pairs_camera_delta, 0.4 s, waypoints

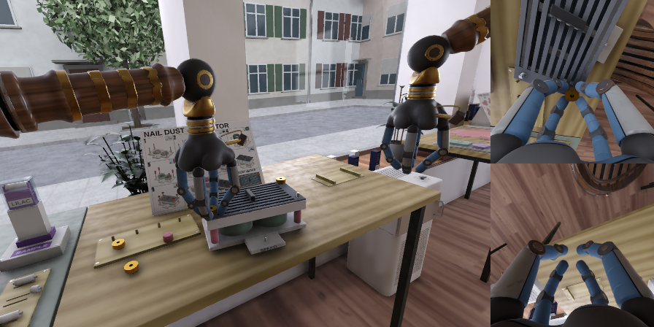R 457 4 649, 6 95 31, -76 -16 62, 30, tips 0 -25 178, 25 0 179, 0 25 178, -25 0 179. L -81 104 549, 6 95 30, 99 -3 -10, 26, tips 0 23 180, 23 0 180, 0 -23 180, -23 0 179. Base. Camera 378, -6 -95 -31

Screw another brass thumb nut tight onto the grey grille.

R: position x=+0 y=+0 z=+0 rotation rx=-0.2 ry=+0.0 rz=+0.1 grip=+1 thumb thumb_x=+0 thumb_y=+0 thumb_z=+0 index index_x=+0 index_y=+0 index_z=+0 middle middle_x=+0 middle_y=+0 middle_z=+0 ring ring_x=+0 ring_y=+0 ring_z=+0 | L: position x=+0 y=+0 z=+1 rotation rx=+1.0 ry=+13.5 rz=+4.8 grip=-17 thumb thumb_x=+0 thumb_y=-11 thumb_z=-5 index index_x=-13 index_y=+0 index_z=-6 middle middle_x=+0 middle_y=+13 middle_z=-6 ring ring_x=+12 ring_y=+0 ring_z=-6 | base forward=+0 left=+0 turn_left=+0.0
